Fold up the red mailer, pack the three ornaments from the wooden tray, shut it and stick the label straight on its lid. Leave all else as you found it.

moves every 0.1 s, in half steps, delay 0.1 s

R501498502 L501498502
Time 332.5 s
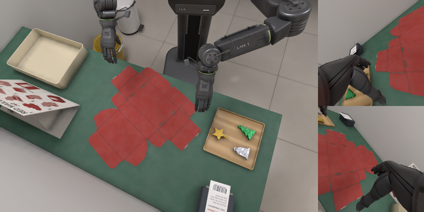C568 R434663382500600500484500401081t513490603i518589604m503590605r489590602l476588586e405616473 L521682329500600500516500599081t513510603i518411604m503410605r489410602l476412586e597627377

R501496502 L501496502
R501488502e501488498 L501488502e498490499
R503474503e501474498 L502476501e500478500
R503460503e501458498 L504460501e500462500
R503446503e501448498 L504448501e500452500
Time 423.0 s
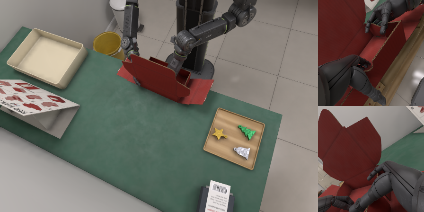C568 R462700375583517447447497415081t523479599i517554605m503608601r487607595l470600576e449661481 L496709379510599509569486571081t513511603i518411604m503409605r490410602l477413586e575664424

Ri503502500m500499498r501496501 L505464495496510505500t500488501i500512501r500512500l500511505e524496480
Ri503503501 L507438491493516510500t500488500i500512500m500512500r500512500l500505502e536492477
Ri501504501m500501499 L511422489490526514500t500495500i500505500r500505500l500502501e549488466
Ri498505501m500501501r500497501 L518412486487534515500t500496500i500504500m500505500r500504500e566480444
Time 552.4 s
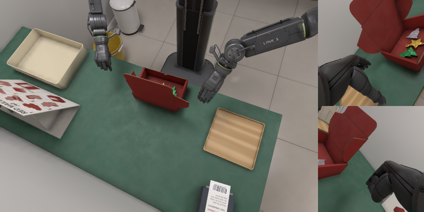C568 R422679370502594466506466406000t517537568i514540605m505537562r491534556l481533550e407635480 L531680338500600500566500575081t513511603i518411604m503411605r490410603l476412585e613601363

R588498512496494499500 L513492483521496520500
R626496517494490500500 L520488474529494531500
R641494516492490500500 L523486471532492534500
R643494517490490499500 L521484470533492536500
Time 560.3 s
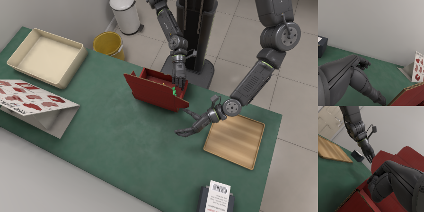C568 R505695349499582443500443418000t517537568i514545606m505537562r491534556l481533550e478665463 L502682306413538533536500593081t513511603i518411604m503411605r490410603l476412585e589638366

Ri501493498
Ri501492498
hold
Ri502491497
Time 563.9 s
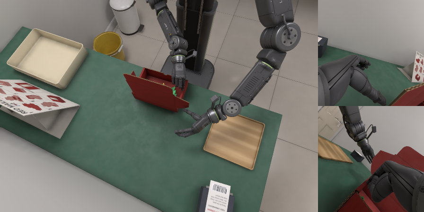C568 R505695349499582443500443418000t517537568i514542605m505537562r491534556l481533550e478665462 L502682306413538533536500593081t513511603i518411604m503411605r490410603l476412585e589637366

Ri505482491
hold
hold
hold
Ri505482491
hold
Ri505481491
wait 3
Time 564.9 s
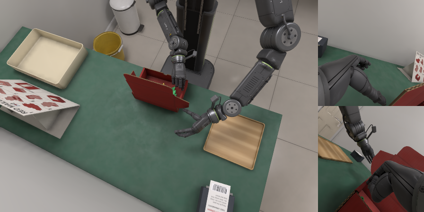C568 R505695349499582443500443418000t517537568i514541605m505537562r491534556l481533550e478665462 L502682306413538533536500593081t513511603i518411604m503411605r490410603l476412585e589638366

hold
hold
Ri505481491
hold
hold
Ri505481490
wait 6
Ri505480490
hold
hold
hold
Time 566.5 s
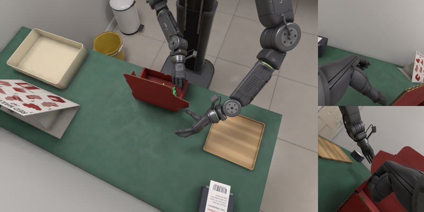C568 R505695349499582443500443418000t517537568i514541605m505537562r491534556l481533550e478665462 L502682306413538533536500593081t513511603i518411604m503411605r490410603l476412585e589638366

hold
hold
hold
hold
Ri505480489
hold
hold
hold
Ri506479489
Ri506479488
hold
hold
Ri506478488
Ri506479489
hold
Ri506478488
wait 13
Ri506478487
hold
hold
Ri506477487
hold
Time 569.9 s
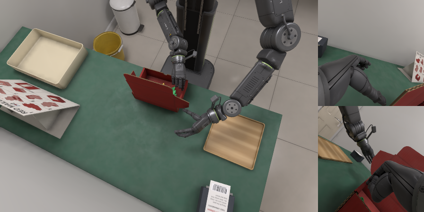C568 R505695348499582442499442418000t517537568i514540605m505537562r491534556l481533550e478665462 L502682306413538533536500593081t513511603i518411604m503411605r490410603l476412585e589637366

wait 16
L508500523t500493501i500505501m500502500r500502500l500502501
L518500547500498500500t500490501i500509501m500505500r500505500l500504502e540512536
L523502560t500491501i500509501e549518549
L520502562t500493500i500507500m500505500r500503499e544520552
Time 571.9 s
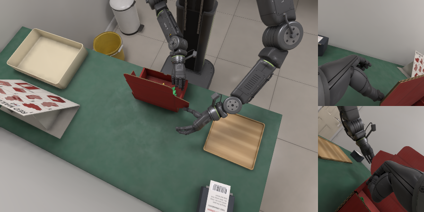C568 R505695348500582443499443418000t517537568i514540605m505537562r491534556l481533550e478665462 L502683308413538533536500593078t513505604i518416605m503413605r490412603l476414586e592638368

L515502558t500494500i500506500m500505500r500503499e537516546
L507502556t500495500i500506500m500505500r499504500l501505503e530512540
L499502554t500494500i500506500m500505500r499505500l501510504
L494504552t500494500i500506500m500505500r500506500l501512504
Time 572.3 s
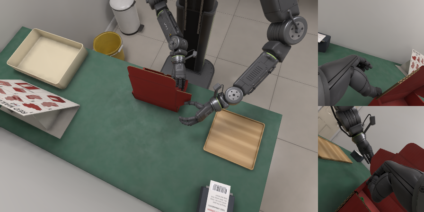C568 R505695348499582443499443418000t517537568i514540605m505537562r491534556l481533550e478665462 L506683318413538532535500594057t512493604i518426605m503420605r490418602l476418589e599640375

L487502548t501495500i500506500m500505500r500505500l500501500
L479502546t501497500i500506500m500505500r500505500l500500501
L472500540t501498500i500505500m500505500r500505500l500505500
L467496536t501499501i500505500m500505500r500505500l500508501
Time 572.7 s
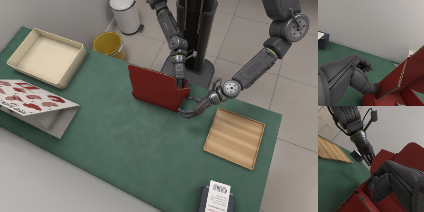C568 R505695348499582443499443418000t517537568i514540605m505537562r491534556l481533550e478665462 L504683325413538532535500594040t511482604i518433605m503426605r489424602l477424591e601641379

L465492530t501500501i500505500m500505500r500505500
L462488525t501499501i500505500m500505500r500505500l500505500
L462486518t502499501i500505500m500505500r500505500l500505500
L461486514t502499501i500504500m500505500r500505500l500505500
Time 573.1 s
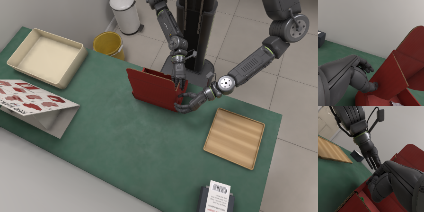C568 R505695348499582443499443418000t517537568i514540605m505537562r491534556l481533550e478665462 L499682330413538532535500594030t510479604i518439605m504432605r489431602l477433592e601641379

L462486508t502498500i500504500m500505500r500505500l500505500
L465488505t502496500i500504500m500505500r500505500l500505500
L468490503t503500500i500499500m500505500r500505500l500505500
L473490501m500505500r500505500l500505500
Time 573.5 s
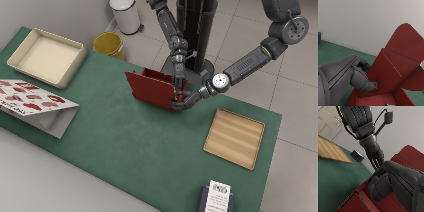C568 R505695348499582443499443418000t517537568i514540605m505537562r491534556l481533550e478665462 L494680331413538533535500594024t510477604i518443605m504438605r489437602l477439592e600640376

L475492499t503502500m500505500r500505500l500505500
L478492498m500505500r500505500l500505500
L482494497m500505500r500505500l500505500
L484496498m500505500r500505500l500505500
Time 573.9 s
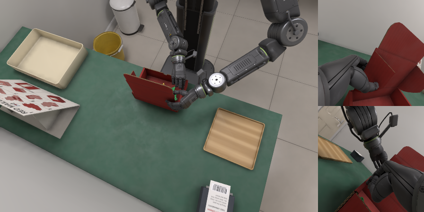C568 R505695348499582443499443418000t517537568i514540605m505537562r491534556l481533550e478665462 L491679331413537533535500594025t511480604i518441605m504444605r489443602l476445592e598639373

L488498499m500505500r500505500l500504500
L490498499t502499500r500505500l501500500
Lt502492498i500503499m500501499r500503500
L494500500t503485496i500507498m500502498r500501500
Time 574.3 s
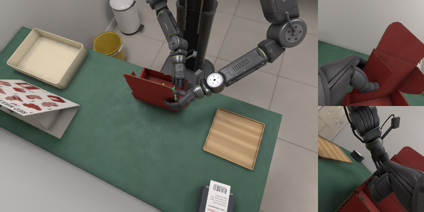C568 R505695348499582443499443418000t517537568i514540605m505537562r491534556l481533550e478665462 L489678330413537533535500594023t511480604i518441605m504448606r489449602l477448592e596639372

Lt503481495i500509498m500503498r500502499
Lt502485496m500504498r500503499l500501500
Ri505478487 Li499505499m500506498r501504498
Lt500494498m500507498r501504499
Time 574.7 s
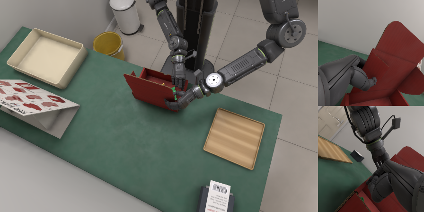C568 R505695348499582443499443418000t517537568i514540605m505537562r491534556l481533550e478665462 L488678330413537533535500594007t513468602i518448603m503449604r489450602l477448592e596639371

Li500504499l500501500
Lt499493498r500503499
Lm501506498r500503499
Li500503500r500504499l500501500
Li500504499
